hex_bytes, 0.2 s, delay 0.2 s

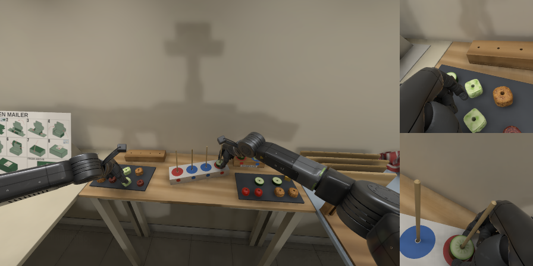R 96 494 521, -34 94 -1, -4 0 100, 20, tips 14 21 124, 15 69 126, 6 43 68, -10 41 61, -21 41 55. L -320 487 435, 27 94 21, 62 0 -79, 34, tips 15 -13 124, 15 -81 126, 6 -43 75, -10 -40 66, -21 -39 59. Base. Camera 546, 0 54 84, 100 0 0

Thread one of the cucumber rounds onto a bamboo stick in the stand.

8037FF7AB7FD7FB80EC068047E38028008268038008008008008008008008008007DB7FE86B800800800C4A8017DA801801842801800800800800800800800800800800800800
